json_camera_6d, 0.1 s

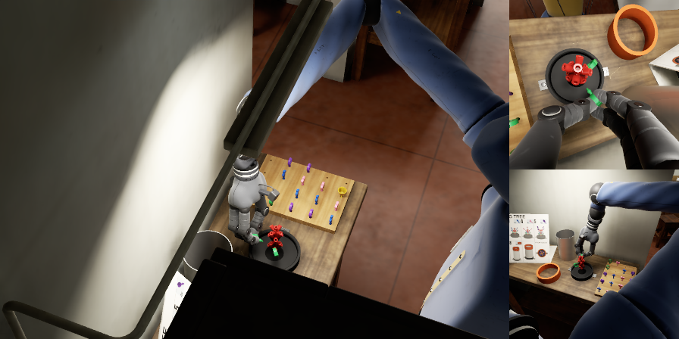R -7 159 1912, 7 84 54, -60 47 -65, 0, tips 0 -4 175, 15 7 177, -15 4 175. Camera 1655, 2 -63 -78
{"arm": {"position": [-0.007, 0.159, 1.912], "rotation": [0.796, 0.283, -0.535, -0.602, 0.471, -0.645], "gripper": 0.000, "thumb": [0.000, -0.004, 0.175], "index": [0.015, 0.007, 0.177], "middle": [-0.015, 0.004, 0.175]}}

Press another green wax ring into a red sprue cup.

{"arm": {"position": [-0.002, 0.163, 1.915], "rotation": [0.796, 0.284, -0.534, -0.601, 0.468, -0.648], "gripper": 0.000, "thumb": [0.000, 0.018, 0.161], "index": [0.015, -0.013, 0.167], "middle": [-0.015, -0.011, 0.168]}}
